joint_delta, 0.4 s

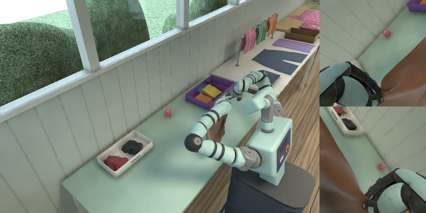R joints 120 72 -58 131 134 -112 113, 393 -110 294, -8 -2 -100, 97 22 -8, 2, tips 13 34 103, 18 48 105, 4 49 105. L joints 121 69 -58 131 140 -123 134, 390 115 294, -8 -1 -100, -100 -2 8, 1, tips 13 -34 103, 18 -48 105, 4 -48 104. Torso joints 158. Base. Camera -134 1126 1267, 54 -59 -59, -76 -65 -5

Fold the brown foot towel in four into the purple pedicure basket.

R500499500499500500499498t502513495i499490496m500495498 L499500500499500500499499t501487495i499509496m500502499
